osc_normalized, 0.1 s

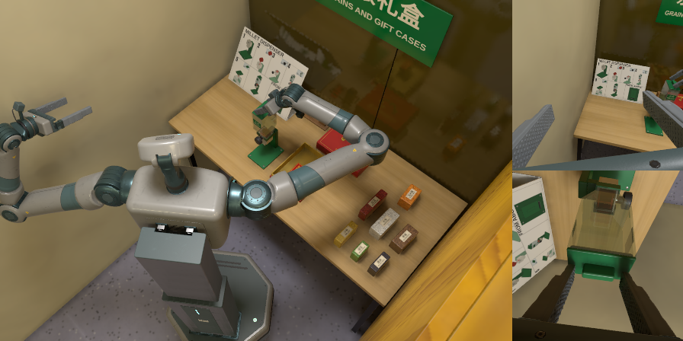R 592 -190 368, 37 50 -78, -80 60 0, 65. L 335 437 623, 81 -45 -37, -39 -89 24, 128. Base. Camera -546 -375 1848, 49 10 -87, 13 -99 -4

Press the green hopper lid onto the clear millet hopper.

[-0.040, -0.057, 0.032, 0.004, -0.004, 0.000, -0.01, 0.001, 0.002, -0.001, 0.000, 0.000, 0.000, -1.00, 0.000, 0.000, 0.000]
